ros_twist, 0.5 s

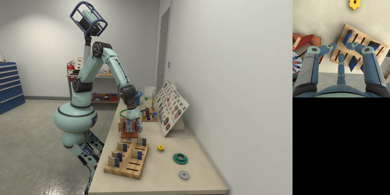R 418 -359 125, 24 -6 -97, -34 -94 -2, 29, tips 0 -23 147, 20 12 146, -19 11 146. Base. Camera 407 -1137 612, 7 94 -33, 100 -6 5

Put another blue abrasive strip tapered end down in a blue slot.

twist: {linear: {x: 0.023, y: -0.047, z: -0.042}, angular: {x: -0.02, y: -0.01, z: 0.15}}
gripper: {position: 0.029}
thumb: {thumb_x: 0.000, thumb_y: 0.000, thumb_z: 0.000}
index: {index_x: 0.000, index_y: 0.000, index_z: 0.000}
middle: {middle_x: 0.000, middle_y: 0.000, middle_z: 0.000}
cmd_vel: {linear: {x: 0.000, y: 0.000}, angular: {z: 0.000}}
